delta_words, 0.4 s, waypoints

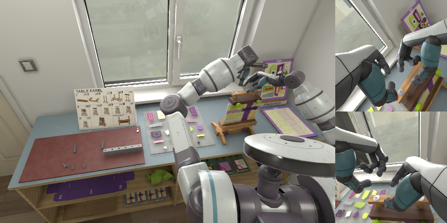R 508 702 1026, -71 71 0, -8 -9 99, 21, tips 21 29 153, 22 87 155, 9 54 92. L 454 671 1031, 1 100 1, -25 1 -97, 13, tips 24 -35 133, 26 -82 135, 9 -54 93. Base. Camera 1112, 1 67 75, 100 -2 0

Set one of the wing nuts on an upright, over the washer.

R down 4 tipaway 0 open 2t500499500i500502500m500500502 L near 1 close 1t500500500i500500500m500500500 B500500500
